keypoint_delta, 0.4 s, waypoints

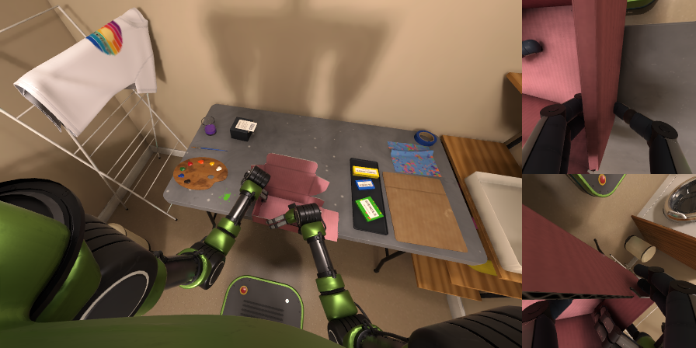R 70 853 318, -62 78 8, -67 -48 -56, 66, tips 0 -38 144, 12 42 146, -12 48 147. L -6 864 437, 31 95 6, -91 28 29, 11, tips 0 13 142, 12 -16 144, -12 -15 146. Base. Camera 1650, 0 83 56, 100 0 0

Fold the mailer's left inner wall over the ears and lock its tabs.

R476500526466492473492470453t500494502i500499500m500493500 L501500500509496497490502504t500479490i500516493m500530484 B501500500
